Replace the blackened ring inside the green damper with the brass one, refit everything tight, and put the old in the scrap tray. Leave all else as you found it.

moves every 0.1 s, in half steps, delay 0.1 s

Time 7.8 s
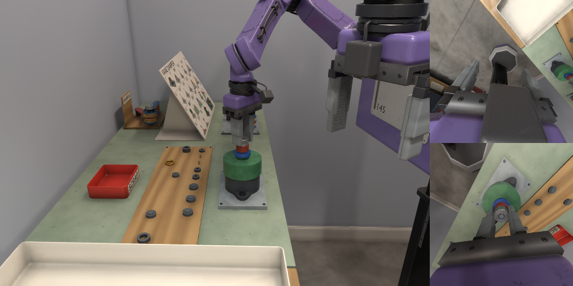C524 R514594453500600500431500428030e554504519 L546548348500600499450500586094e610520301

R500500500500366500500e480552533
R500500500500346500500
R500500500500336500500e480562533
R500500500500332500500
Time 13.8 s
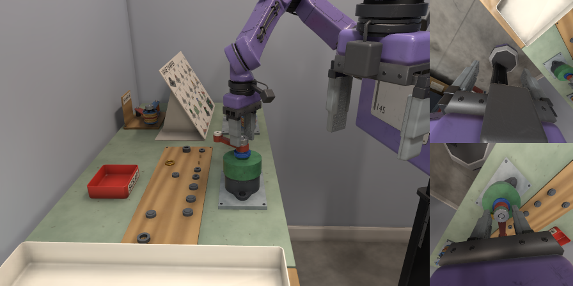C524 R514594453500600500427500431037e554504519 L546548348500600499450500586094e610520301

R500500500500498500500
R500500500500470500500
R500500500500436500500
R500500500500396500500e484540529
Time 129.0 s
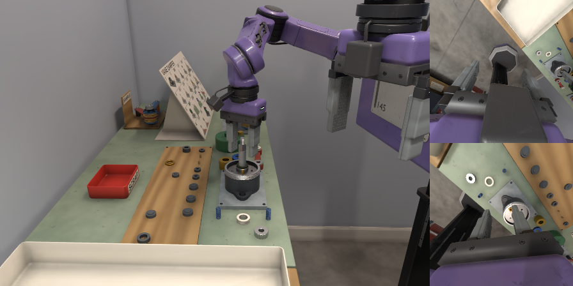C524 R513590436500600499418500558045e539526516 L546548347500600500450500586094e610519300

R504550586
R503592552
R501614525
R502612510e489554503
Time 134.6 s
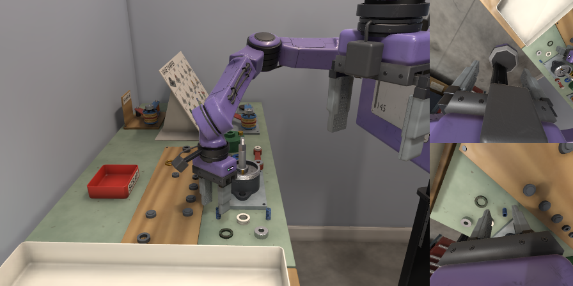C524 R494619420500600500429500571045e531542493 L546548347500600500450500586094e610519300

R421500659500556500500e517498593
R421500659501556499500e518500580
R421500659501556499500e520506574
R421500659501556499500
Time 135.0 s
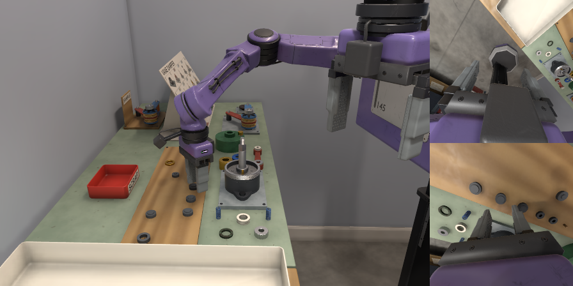C524 R481619447500600500456500590045e534542510 L546548348500600500450500586094e610519300

R421500659500558500500
R419500661501558501500
R422500655501554501500
R429502645501550501500e505516518
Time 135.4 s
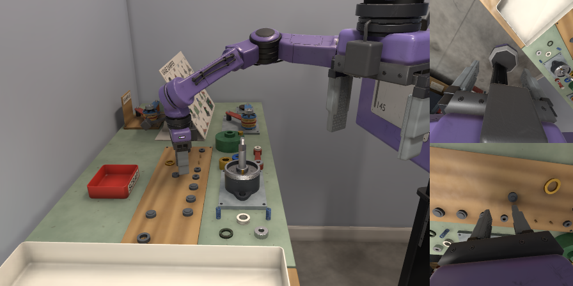C524 R469619471500600499485501599045e537542517 L546548348500600499450500586094e610519300

R440508622501542501500e502518507
R456512593500534500500e499522501
R469512562501522501500
R483510536500512500500
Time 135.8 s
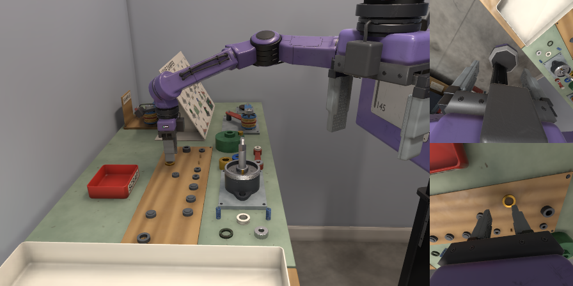C524 R460620490500600500507500600045e537545518 L546548348500600499450500586094e610519300

R491504519501506501500
hold
hold
R500500500
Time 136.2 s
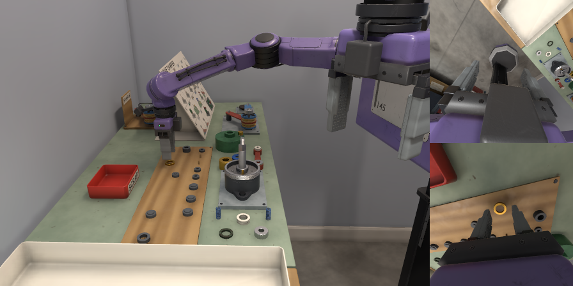C524 R459621493500600500511500599045e537546518 L546548348500600499450500586094e610519300

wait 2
R501510496
R503520491
R503534491
R501538493
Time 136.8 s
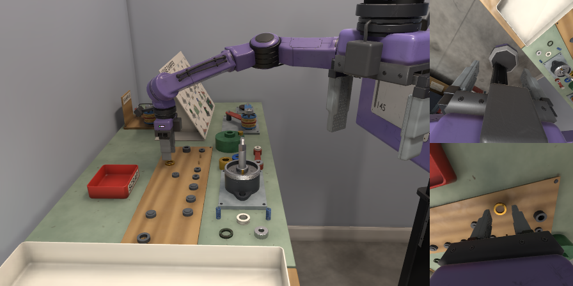C524 R459623493500600500511500599045e536547517 L546548348500600499450500586094e610519300

R501532496
R500520497
R500510500
R500504500500500500477
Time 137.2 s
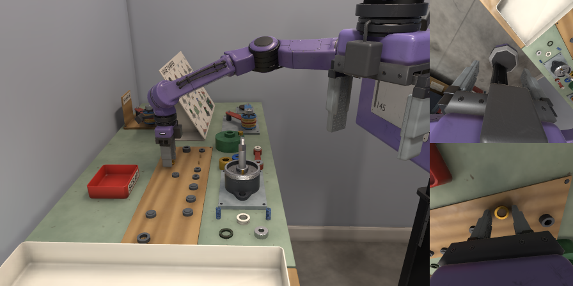C524 R459628492500600500511500599045e536549516 L546548348500600499450500586094e610519300

hold
hold
hold
R500498500
R500484500
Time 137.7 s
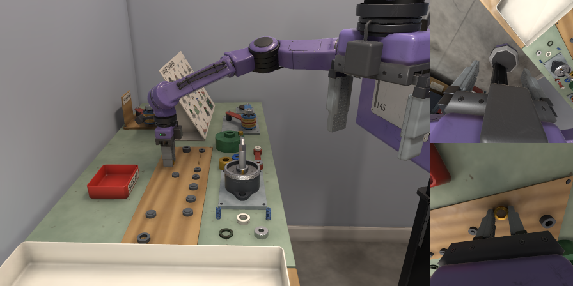C524 R459628492500600500511500599031e536549516 L546548348500600499450500586094e610519300

R500464500
R501428501
R504394498500502500500
R517362488500508500500e515438528
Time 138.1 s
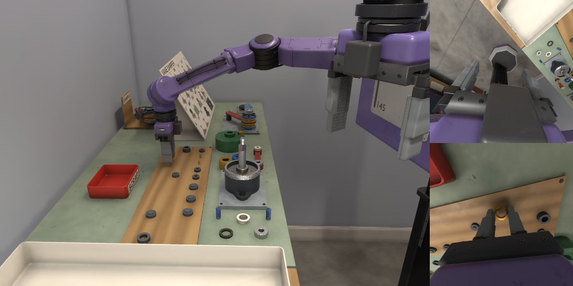C524 R459620492500600500512500599031e537544518 L546548348500600499450500586094e610519300

R533344479500516500500
R561346459499528499500
R585356443499540499500
R610386425500552497500
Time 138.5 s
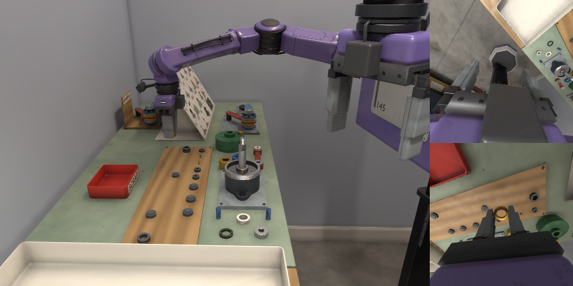C524 R466597487499600500523501597031e541533524 L546548348500600499450500586094e610519300

R628416415500562497500
R639452406500566497500e540440527
R645476403500570497500e534450519
R646492401500570497500e527456509
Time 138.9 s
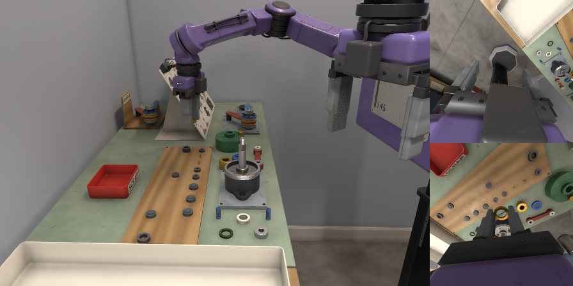C524 R482587475499600500549501587031e546524528 L546548347500600500450500586094e610519300

R643500404500570497500
R635506410500564497500
R621512419500558497500
R596514437500546497500
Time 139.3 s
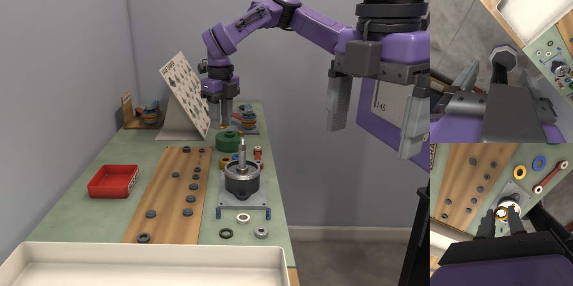C524 R505586459499600500578500562031e551515528 L546548348500600499450500586094e610519300

R568514454499534499500
R540510472499522499500
R522504485
R511502494
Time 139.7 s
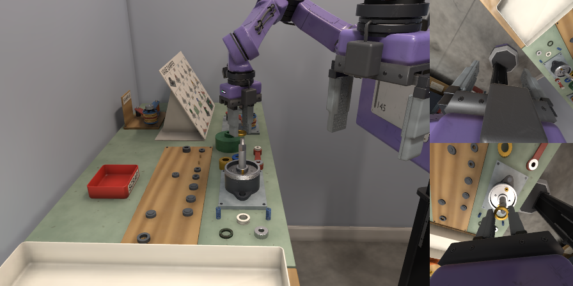C524 R513588453500600500587500550031e551512526 L546548347500600500450500586094e610519300

hold
hold
hold
R500508500
R499520501
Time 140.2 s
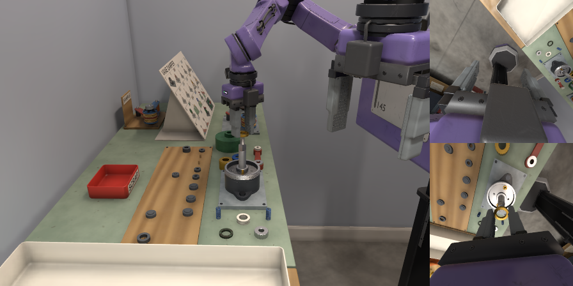C524 R514588453500600500587500549031e551512525 L546548348500600499450500586094e610519300

R499542501e487520499
R499560501e482528499
R500576500e476536496
R500586500
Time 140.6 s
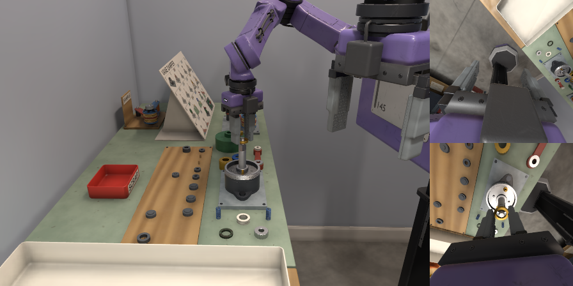C524 R514596453500600500587500549031e549515525 L546548347500600500450500586094e610519300

R500584500
R500578500
R500560500
R500544500
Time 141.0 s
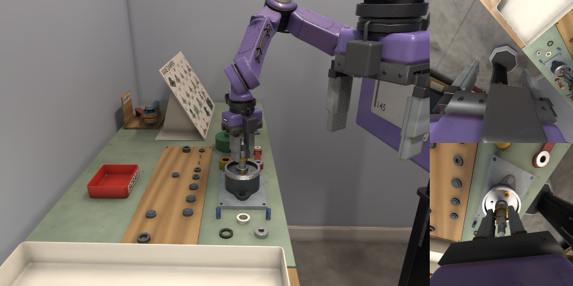C524 R514607453500600500587500549031e546519524 L546548348500600499450500586094e610519300

R500526500
R500514500
hold
hold
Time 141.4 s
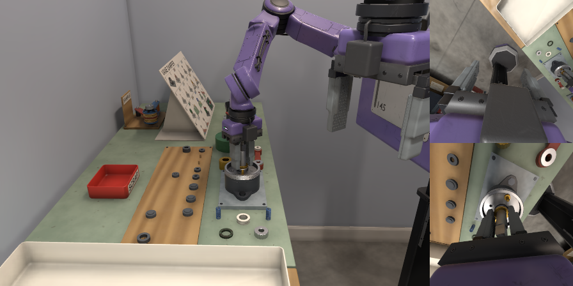C524 R514611453500600500587500549031e544521523 L546548348500600499450500586094e610519300

R500502500
hold
hold
R500502500500500500514
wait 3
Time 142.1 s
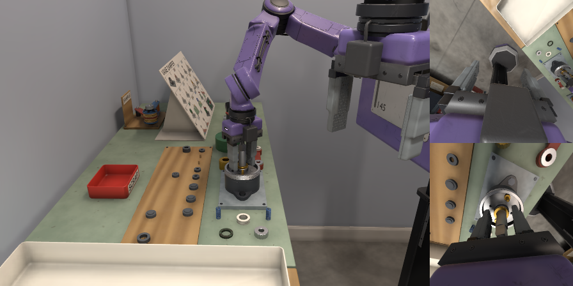C524 R514612453500600500587500549045e544521523 L546548348500600499450500586094e610519300

R500490500
R500474500
R500444500e516480509
R500406500e527466515
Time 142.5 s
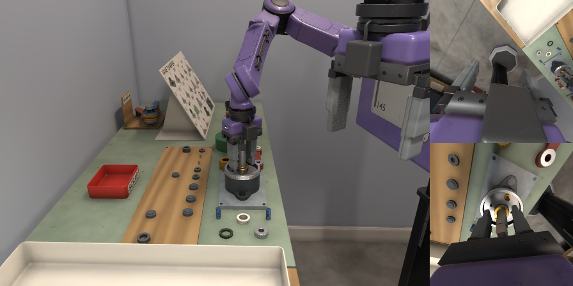C524 R514609453500600500587500549045e545520523 L546548348500600499450500586094e610519300

R500378492e531456510
R501368479e528448496
R500392450e509452464
R498438415e483464428
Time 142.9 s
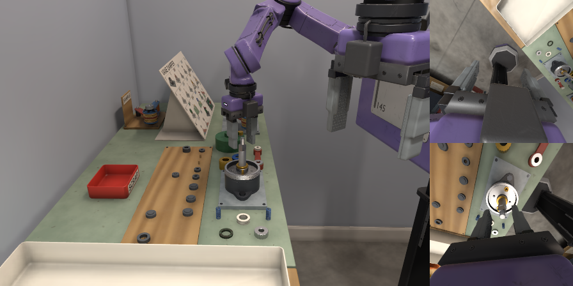C524 R514593452500600500587500549045e549515524 L546548348500600499450500586094e610519300

R495498383e459484395
R495556363e443510371
R495600360e437536363
R497632370e440560366
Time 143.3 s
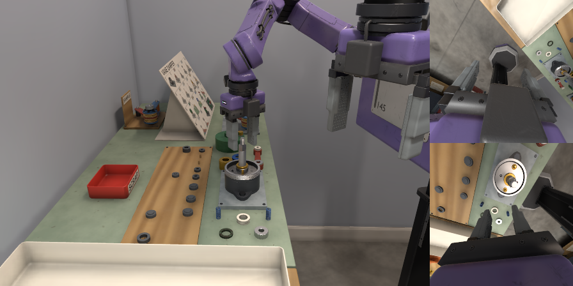C524 R513591435500600501587499549045e545511512 L546548348500600499450501586094e610519300

R497642395e449572385
R499638425e461574413
R500618456
R501590479
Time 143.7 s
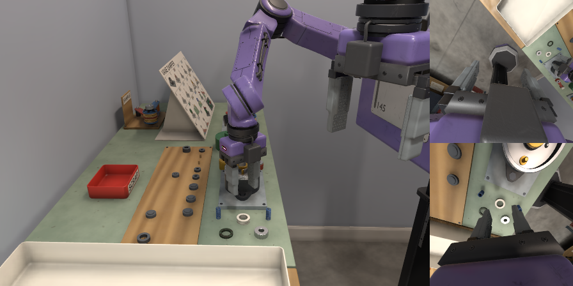C524 R512614419501600501587499549045e535523490 L546548347500600499450500586094e610519300

R501560493
R499534499
hold
hold
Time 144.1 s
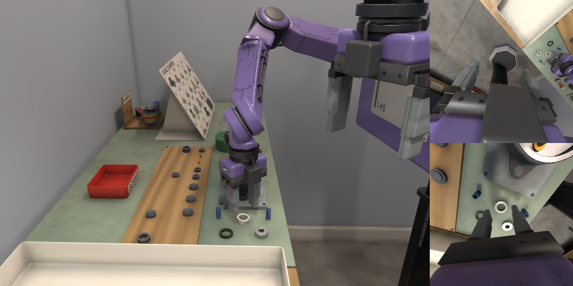C524 R512621418500600500587500549045e534526488 L546548348500600499450500586094e610519300

hold
hold
R501514501
R503526503
R503542503
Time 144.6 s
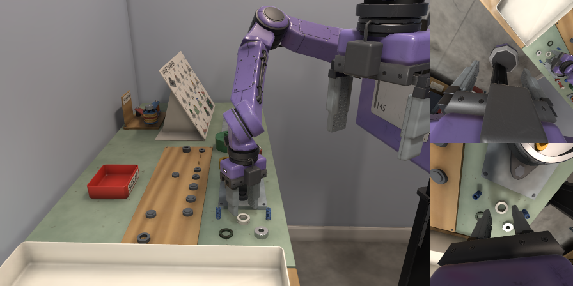C524 R512622418500600500587500549045e533527488 L546548348500600500450500586094e610519300

R501546501
R500540500
R500528500
hold
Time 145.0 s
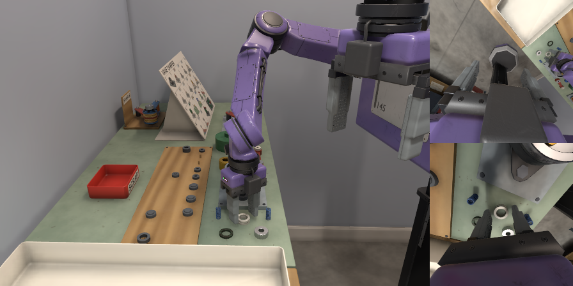C524 R512629418500600500587500549045e533530486 L546548347500600500450500586094e610519300

R500504500500500500477
hold
hold
hold
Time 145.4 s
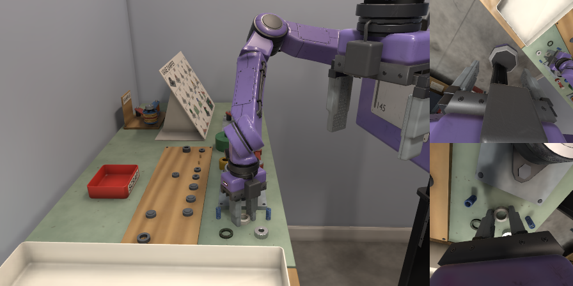C524 R512630418500600500587500549031e532531486 L546548348500600499450500586094e610519300

R500498500
R500488500
R500470500e503488511
R500436503e508470521
R500404506e514452529
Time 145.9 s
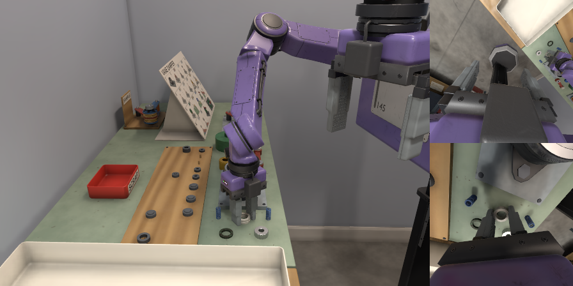C524 R512629418500600500587500549031e533530486 L546548347500600500450500586094e610519300

R502376521e522432546
R502360541e530424564
R505356568e539424587
R504360592e547430605
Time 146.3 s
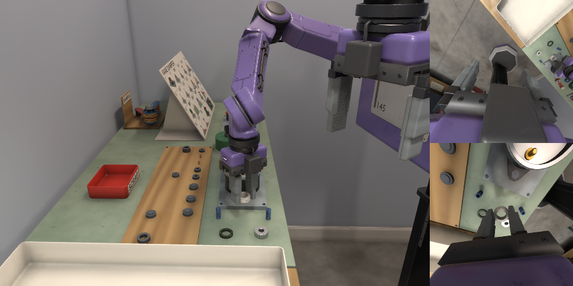C524 R512610421500600500587500549031e537518496 L546548347500600500450500586094e610519300

R504372614e555442619
R506388627e561456624
R508420626e558476619
R507452614e552494605
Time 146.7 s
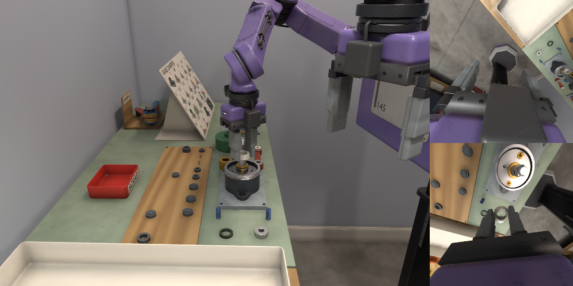C524 R513590437500600499587501549031e546511514 L546548348500600500450500586094e610519300

R505486590
R503508566
R501514542
R501512523
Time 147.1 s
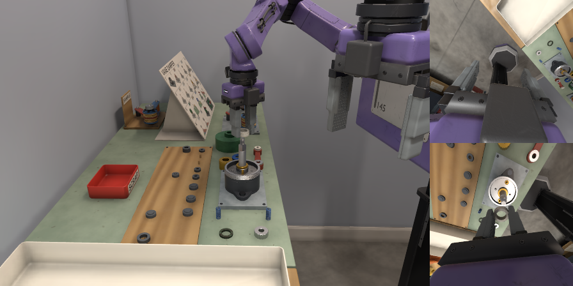C524 R514587450500600500587500549031e550511523 L546548348500600500450500586094e610520300

hold
hold
hold
R500508503
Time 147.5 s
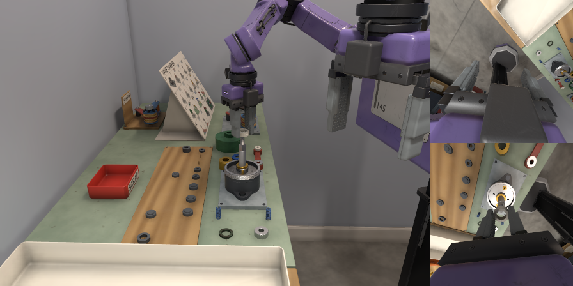C524 R514588453500600500587500549031e551512525 L546548347500600500450500586094e610519300

R500518503
R500538503
R500558500
R500574500
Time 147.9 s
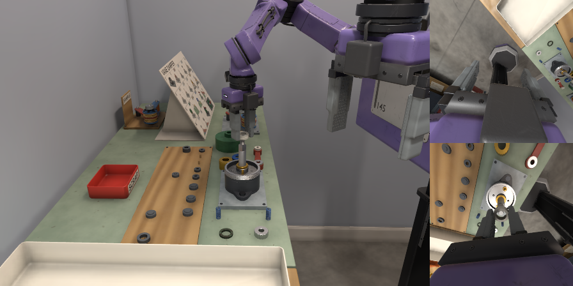C524 R514593453500600500587500549031e550514525 L546548348500600499450500586094e610519300

R500582500e476534494
R500580500e477536495
R501572501
R501556501
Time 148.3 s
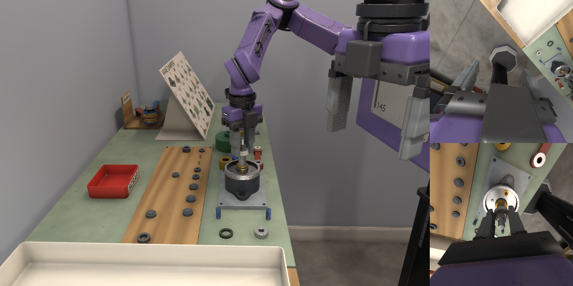C524 R514605453501600500587499549031e546519524 L546548347500600500450500586094e610519300

R500540500
R500524500
hold
hold
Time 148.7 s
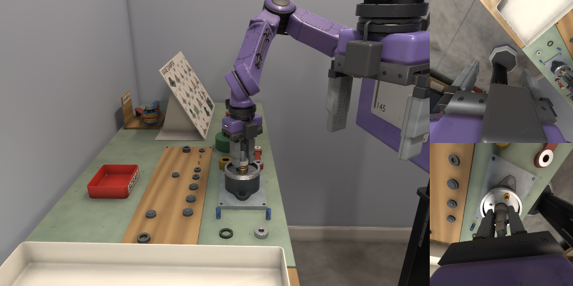C524 R514610453500600500587500549031e545521523 L546548348500600500450500586094e610520300

hold
hold
R500502500500500500514
hold
hold
